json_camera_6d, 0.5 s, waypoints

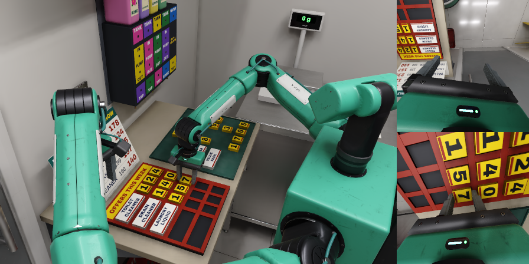R -42 168 1180, -5 83 56, -94 -23 25, 43. L -235 127 722, -5 83 56, -52 45 -72, 110. Camera 1730, 5 -83 -56
{"right": {"position": [-0.042, 0.168, 1.180], "rotation": [-0.340, 0.511, -0.790, -0.939, -0.233, 0.253], "gripper": 0.043}, "left": {"position": [-0.235, 0.127, 0.722], "rotation": [0.852, 0.325, -0.410, -0.521, 0.454, -0.722], "gripper": 0.110}}

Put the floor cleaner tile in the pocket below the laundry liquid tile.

{"right": {"position": [-0.042, 0.159, 1.174], "rotation": [-0.340, 0.511, -0.789, -0.939, -0.233, 0.254], "gripper": 0.049}, "left": {"position": [-0.235, 0.127, 0.722], "rotation": [0.852, 0.325, -0.411, -0.521, 0.454, -0.722], "gripper": 0.110}}
